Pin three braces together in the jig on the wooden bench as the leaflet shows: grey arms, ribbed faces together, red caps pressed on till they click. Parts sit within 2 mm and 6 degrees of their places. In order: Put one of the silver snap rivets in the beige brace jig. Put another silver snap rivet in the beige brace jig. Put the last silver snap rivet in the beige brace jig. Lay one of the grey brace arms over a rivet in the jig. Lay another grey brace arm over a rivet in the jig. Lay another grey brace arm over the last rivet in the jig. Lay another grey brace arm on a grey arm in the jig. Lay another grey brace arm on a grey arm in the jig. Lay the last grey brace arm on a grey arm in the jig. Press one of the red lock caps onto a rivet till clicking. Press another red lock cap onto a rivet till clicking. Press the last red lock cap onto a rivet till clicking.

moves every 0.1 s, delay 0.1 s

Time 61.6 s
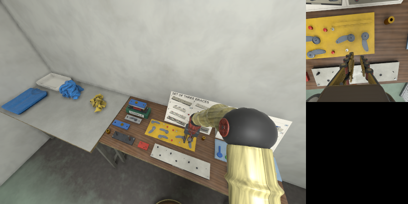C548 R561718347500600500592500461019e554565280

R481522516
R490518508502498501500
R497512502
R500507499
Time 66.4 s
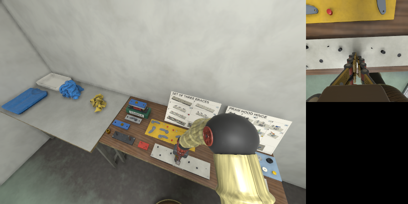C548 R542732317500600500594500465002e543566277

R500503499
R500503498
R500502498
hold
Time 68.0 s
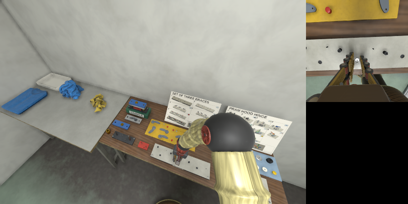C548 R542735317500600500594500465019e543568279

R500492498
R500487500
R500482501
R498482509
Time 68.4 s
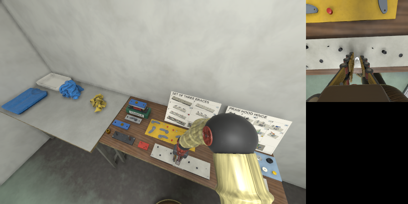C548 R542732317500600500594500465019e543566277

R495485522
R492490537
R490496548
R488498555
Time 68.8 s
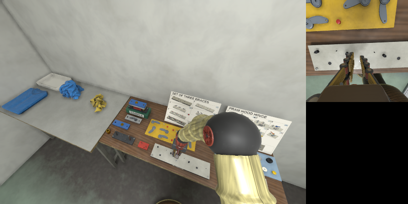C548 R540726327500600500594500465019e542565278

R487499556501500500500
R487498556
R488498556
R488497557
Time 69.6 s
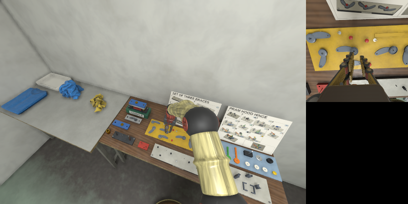C548 R529726375500600499594500465019e536585298

R489504548
R491505536
R495505521
R498502508
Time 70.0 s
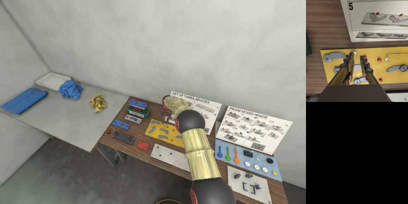C548 R524728396500600499594500465019e534601307

R500499501
hold
hold
hold
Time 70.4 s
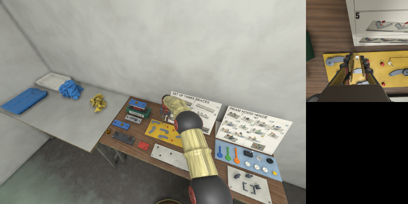C548 R524729398500600501594500465019e534604308

R500503498
R500507497
R500511497
R500511498501500500481
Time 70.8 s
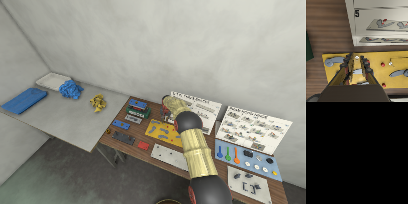C548 R524731398500600501594500465019e534605309

R500509498
R500504498
hold
hold
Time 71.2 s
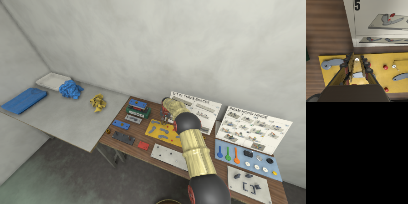C548 R523736398500600501594501465019e534608309

hold
hold
hold
hold
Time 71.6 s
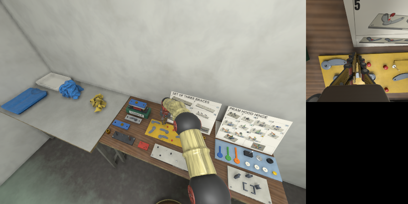C548 R523736398500600501594501465003e534608309

R500496499
R500493498
R500487496
R499483492
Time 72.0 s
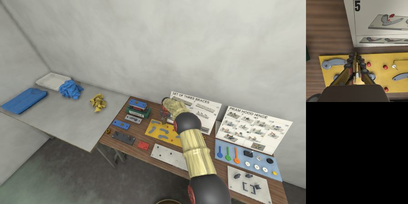C548 R523735398500600501594501465002e534607309

R497480483
R496480472
R494483459
R492487450
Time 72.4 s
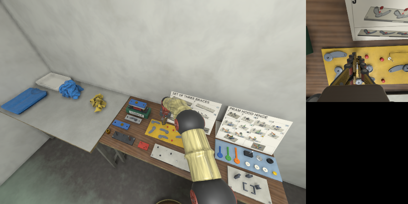C548 R522728391500600502594501465002e533597304

R491493443
R490496440
R490498439
R490498440
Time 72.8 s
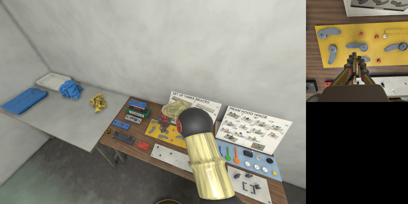C548 R519725369500600502594501465002e531581294

R491500440
R491502441
R491505445
R493508452
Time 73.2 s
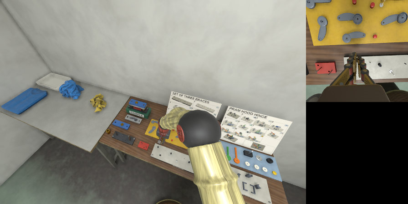C548 R515726344500600502594501465002e528571283

R495511464
R497511476
R498507488
R499504495
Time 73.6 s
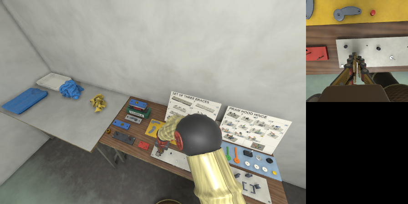C548 R512731329500600502594500465002e526569279

hold
R500499498
hold
hold
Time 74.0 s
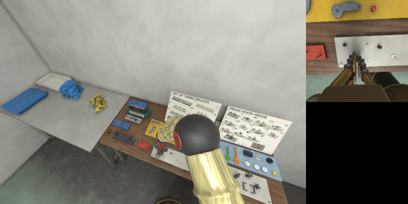C548 R512732327500600501594501465002e525570279

R500499499
R500501499
R500503499
R500503499
R500503499
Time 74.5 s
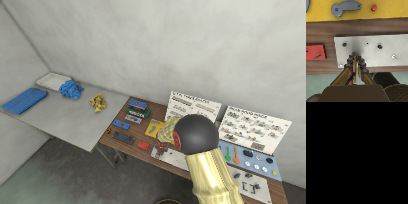C548 R512733327500600501594500465002e525571280

R500502499
hold
hold
R500499498
Re499502508
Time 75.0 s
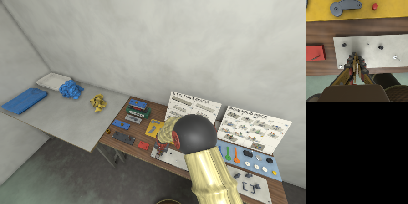C548 R512735328500600501594501465002e525572281

R500500498
hold
hold
R500500498500500501513
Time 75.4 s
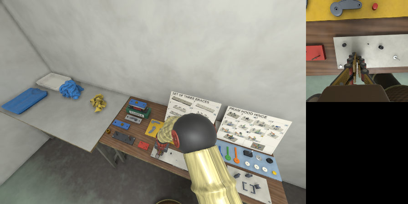C548 R512735328500600501594501465002e525572281

hold
R500500498500500500500
hold
hold
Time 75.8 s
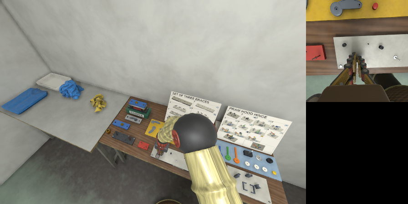C548 R512735327499600501594501465006e525572281

hold
hold
hold
R501496499
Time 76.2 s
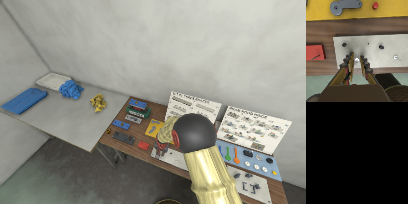C548 R512735327499600501594501465019e525572281

R500491499
R501485500
R502481501
R509482510
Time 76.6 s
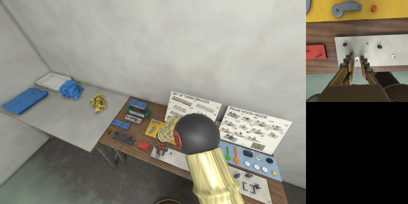C548 R512731327499600501594501465019e525570280

R518486524
R528492537
R535496545
R538498549
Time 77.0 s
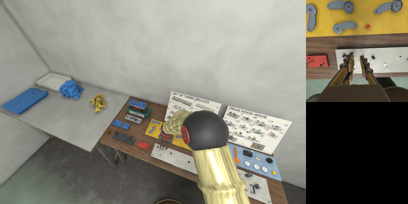C548 R521727340499600501594501465019e531569282

R538498550
R538498549
R538499549
R536501547
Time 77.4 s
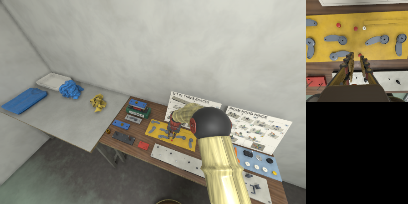C548 R537727361499600500594501465019e540576291

R534504544
R527506535
R516506521
R506503508
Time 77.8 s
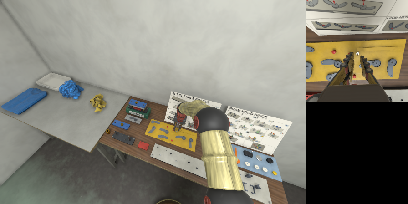C548 R550729378499600500594501465019e547588299

hold
hold
R500498498
hold
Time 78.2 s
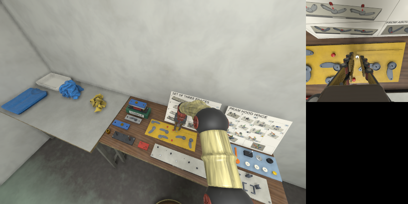C548 R551730380500600501594501465019e548590301

hold
hold
R500497499
hold
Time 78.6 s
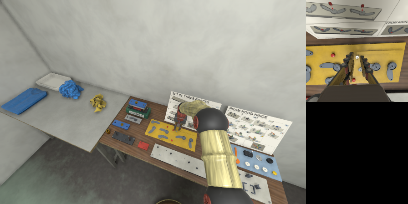C548 R551730380500600501594501465019e548590301

hold
R500498499
hold
R500499499
R500502498
R500506498
R500510498
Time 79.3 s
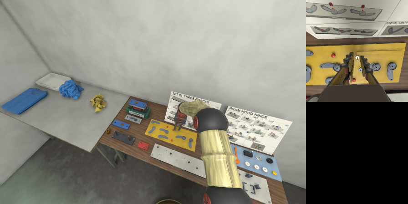C548 R551731380500600501594501465019e548590301

R500512499500500500481
R500509499
R500503499
hold
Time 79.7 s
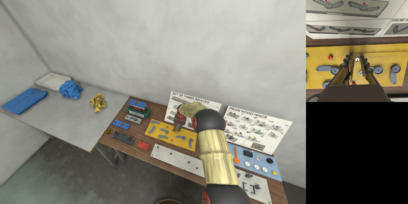C548 R551736380500600501594501465019e548594302

hold
R501498498
hold
hold
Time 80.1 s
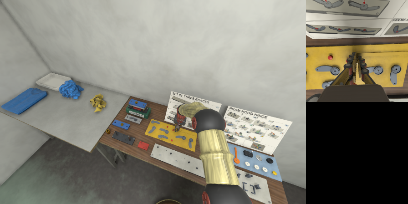C548 R551736380500600501594501465003e548594303

hold
R500496499
R500493498
R502487493
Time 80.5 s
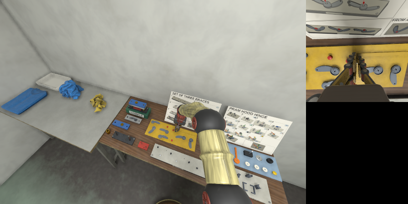C548 R551736380500600501594501465002e548594302

R504482486
R509479474
R513480463
R517484453
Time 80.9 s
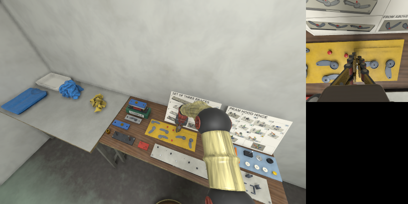C548 R553730374500600501594501465002e550586297

R519489445
R520494442
R520497441
R520499441
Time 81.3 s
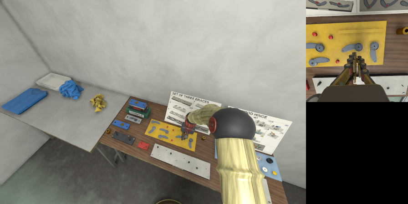C548 R560725353499600502594501465002e554573287

R520499441
R520500441
R520501442499500500500
R519505446
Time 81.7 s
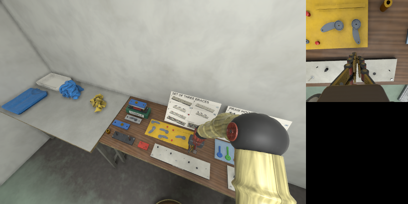C548 R569726328499600502594501465002e559565276

R517509452
R512511464
R508511477499500500500
R504509487
